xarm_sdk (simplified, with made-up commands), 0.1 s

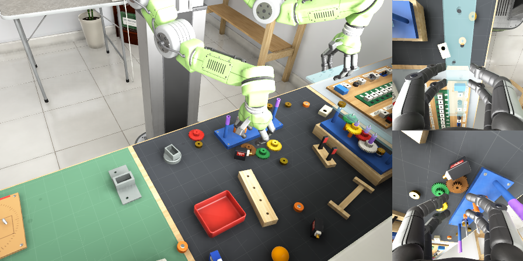R 496 -12 64, -12 28 -95, -92 -39 0, 31, tips 19 -24 147, 18 23 147, -18 23 147, -18 -23 146. L 427 396 148, 0 -1 -100, -100 1 0, 38, tips 19 27 146, 18 -27 146, -18 -27 145, -18 27 145. Base. Camera 952 -525 688, -61 39 -69, 50 87 6
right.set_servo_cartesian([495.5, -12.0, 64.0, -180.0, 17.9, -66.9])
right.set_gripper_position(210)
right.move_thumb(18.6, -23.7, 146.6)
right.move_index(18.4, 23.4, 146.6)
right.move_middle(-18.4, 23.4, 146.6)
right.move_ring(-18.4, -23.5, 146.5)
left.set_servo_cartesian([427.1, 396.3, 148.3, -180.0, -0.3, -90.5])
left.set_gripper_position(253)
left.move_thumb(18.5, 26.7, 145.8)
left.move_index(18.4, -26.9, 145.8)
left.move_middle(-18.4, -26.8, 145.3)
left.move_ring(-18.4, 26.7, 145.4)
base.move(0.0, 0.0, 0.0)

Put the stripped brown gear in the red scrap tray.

right.set_servo_cartesian([495.2, -11.7, 59.6, -180.0, 17.9, -67.0])
right.set_gripper_position(211)
right.move_thumb(18.6, -23.8, 146.6)
right.move_index(18.4, 23.5, 146.5)
right.move_middle(-18.4, 24.0, 146.5)
right.move_ring(-18.4, -24.0, 146.4)
left.set_servo_cartesian([426.8, 396.3, 148.6, -180.0, -0.2, -90.5])
left.set_gripper_position(153)
left.move_thumb(18.5, 5.3, 138.6)
left.move_index(18.4, 7.3, 131.0)
left.move_middle(-18.4, 8.0, 129.6)
left.move_ring(-18.4, -7.0, 131.5)
base.move(-0.1, 0.1, 0.0)
